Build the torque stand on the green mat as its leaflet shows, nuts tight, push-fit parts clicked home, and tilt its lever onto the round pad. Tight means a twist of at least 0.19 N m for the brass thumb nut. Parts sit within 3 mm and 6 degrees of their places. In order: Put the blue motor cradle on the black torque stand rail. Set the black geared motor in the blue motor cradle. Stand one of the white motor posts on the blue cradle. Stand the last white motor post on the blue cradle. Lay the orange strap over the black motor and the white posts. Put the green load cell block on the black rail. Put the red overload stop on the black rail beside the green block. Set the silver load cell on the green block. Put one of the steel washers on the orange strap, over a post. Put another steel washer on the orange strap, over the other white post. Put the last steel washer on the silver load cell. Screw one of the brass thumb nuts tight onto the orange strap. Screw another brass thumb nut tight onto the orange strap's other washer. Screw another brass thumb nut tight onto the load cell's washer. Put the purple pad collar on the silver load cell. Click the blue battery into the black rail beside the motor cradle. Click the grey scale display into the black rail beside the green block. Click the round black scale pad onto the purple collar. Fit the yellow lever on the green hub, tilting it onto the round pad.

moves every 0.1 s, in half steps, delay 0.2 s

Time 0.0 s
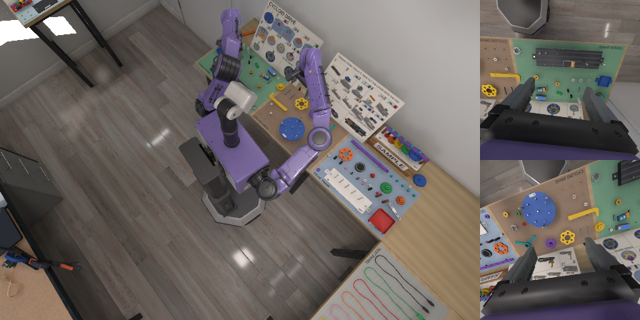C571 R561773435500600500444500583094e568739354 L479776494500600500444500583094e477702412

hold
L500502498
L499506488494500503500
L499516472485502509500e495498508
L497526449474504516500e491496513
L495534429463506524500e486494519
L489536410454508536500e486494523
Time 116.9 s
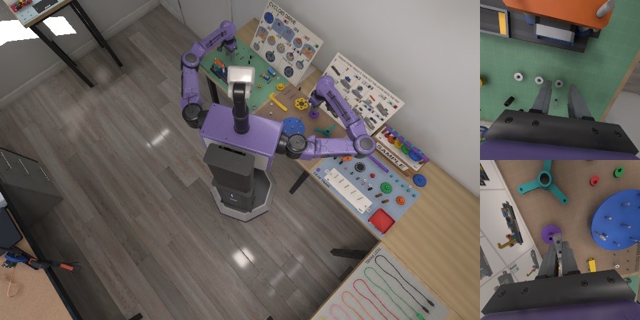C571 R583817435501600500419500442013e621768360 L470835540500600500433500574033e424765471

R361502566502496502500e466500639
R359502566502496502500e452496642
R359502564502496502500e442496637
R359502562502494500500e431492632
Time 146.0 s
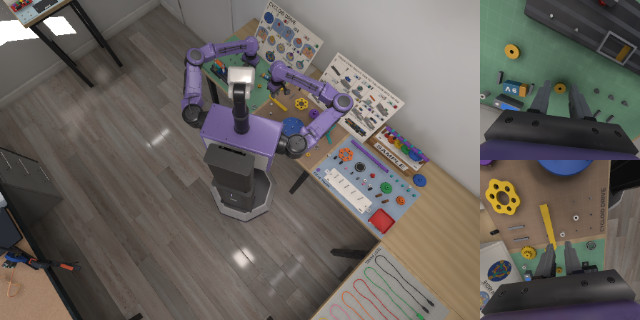C571 R534815453500600500426500433021e603764405 L503835512500600499417500555037e433759471

hold
hold
L500512500
L500522500
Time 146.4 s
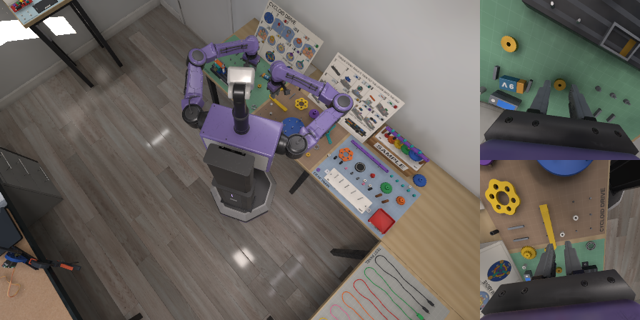C571 R534815453500600500426500433021e603764405 L503836513500600500416500555037e433759471

L500532500
L500532500
L500526500
L500518500
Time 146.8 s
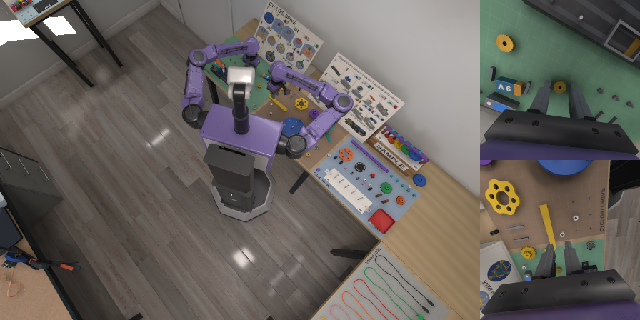C571 R534815453500600500426500433021e603764405 L503839513500600500416500555037e434761471

hold
hold
hold
L500500500500500500478
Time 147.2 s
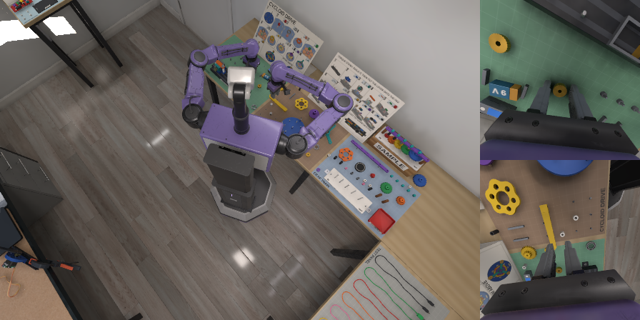C571 R534815453500600500426500433021e603764405 L503842513500600500416500555037e435762471

hold
hold
hold
L500496500
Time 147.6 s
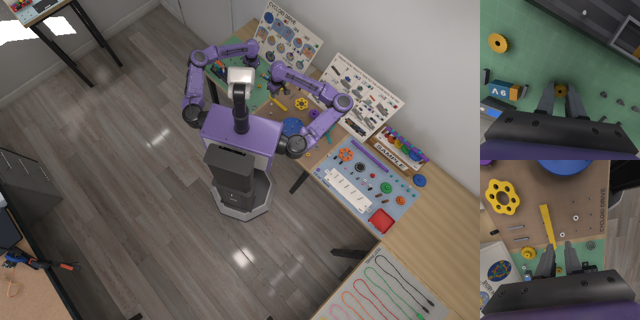C571 R534815453500600500426500433021e603764405 L503842513500600500416500555024e435762471

L498480500
L492464501
L465446509500494500500e460476496
L432438517500490500500e436472494
L403436526500486500500e417472490
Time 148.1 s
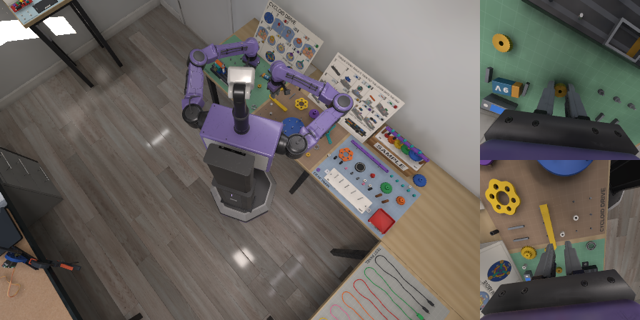C571 R535815453500600500426500433021e603764405 L502838513500600500416500554024e433759471

L384440531500484500500e409474485
L378444532500482500500
L376446532498482500500
L374448532498482502500
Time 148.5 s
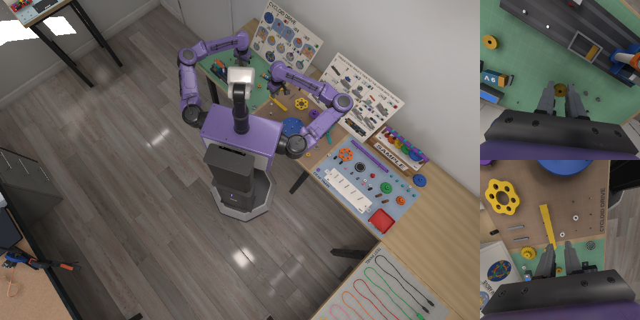C571 R534815453500600500426500433021e603764405 L485828518500600501412500547024e419755469

L374448534498482502500e423486470
L374450534500482502500e429492471
L378456532500482500500e435496471
L399472526500486500500e448500477
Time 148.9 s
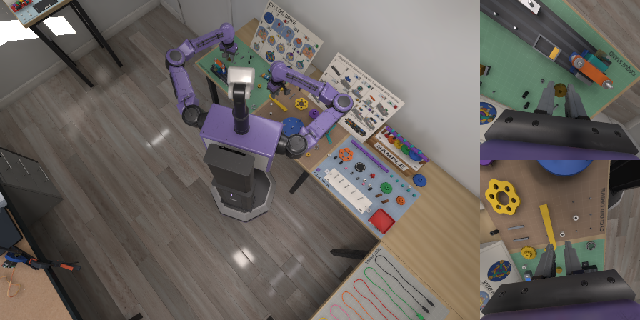C571 R534815453500600500426500433021e603764405 L463818523500600500407500537024e406752464

L424486518500490500500
L455498512500494502500
L477500506
hold
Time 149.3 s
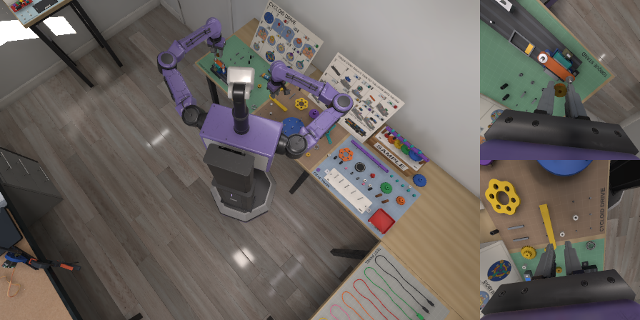C571 R534815453500600500426500433021e603764405 L452816526500600500405500532024e399753461

hold
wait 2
L496500498
L494502495
L491502493
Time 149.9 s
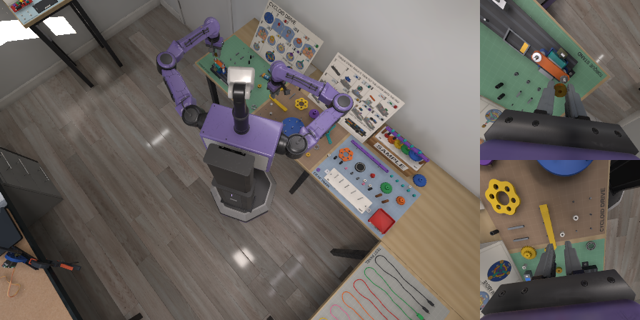C571 R534815453500600500426500433021e603764405 L451816527500600500405500531024e399753461

L489502493
L489502493
L491504493
L493506493
